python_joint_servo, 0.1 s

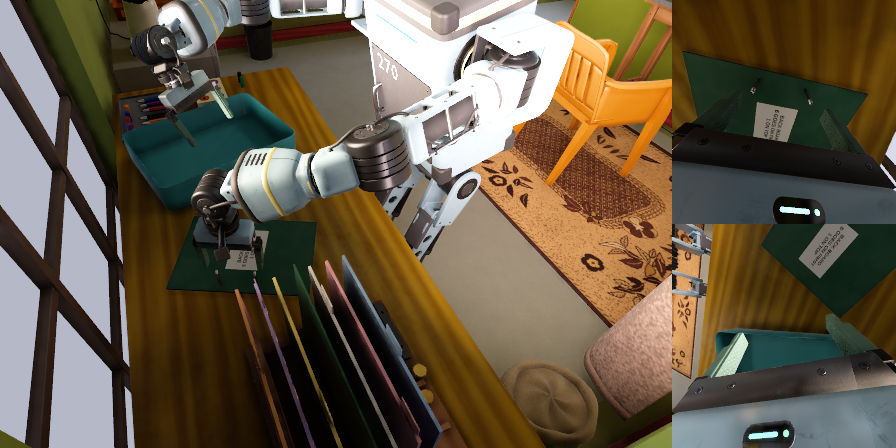R joints 103 21 -91 57 -65 94 -76, 545 -124 237, -32 28 -90, 89 43 -18, 110. L joints 99 17 -112 53 102 -68 95, 605 177 85, 0 -1 -100, 87 -49 1, 110. Torso joints 493. Base. Camera 664 774 813, -32 -61 -73, -90 44 2
right.servo_j([1.797, 0.359, -1.586, 0.995, -1.136, 1.645, -1.333])
right.gripper.move(0.110)
left.servo_j([1.730, 0.289, -1.957, 0.917, 1.777, -1.194, 1.665])
left.gripper.move(0.110)
torso.move(0.493)
base.move(0.000, 0.000, 0.000)

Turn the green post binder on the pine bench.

left.servo_j([1.718, 0.290, -1.957, 0.910, 1.773, -1.187, 1.658])
